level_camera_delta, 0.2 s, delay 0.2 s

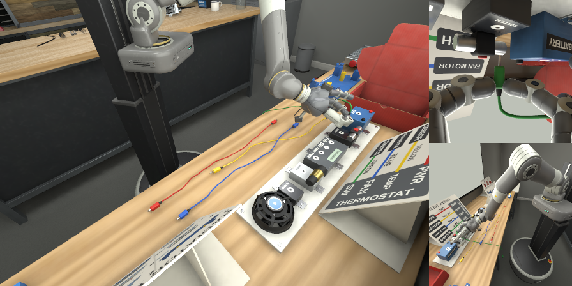R 451 425 588, 89 41 -20, 22 -2 97, 8, tips 0 -18 158, 30 94 176, 0 13 161, -30 95 176. Base. Camera 1356, -4 67 74, 100 5 0

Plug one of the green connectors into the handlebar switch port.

R500500500500500500492t500505498i500500500m500491496r500500500 B500500500
